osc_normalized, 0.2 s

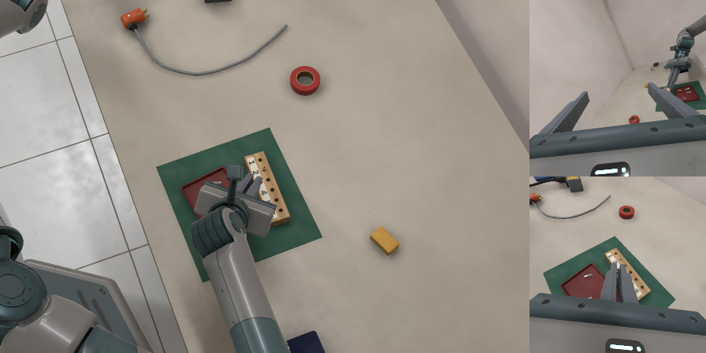R 547 -113 69, 54 51 -67, 64 -77 -8, 6. L 656 295 320, 33 -94 -7, -91 -30 -29, 128. Camera 168 -772 1514, 25 40 -88, 86 -51 1

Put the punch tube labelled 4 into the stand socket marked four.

[0.066, -0.044, -0.017, 0.133, -0.168, 0.055, 1.00, 0.000, -0.002, 0.001, 0.000, 0.000, 0.000, -1.00]
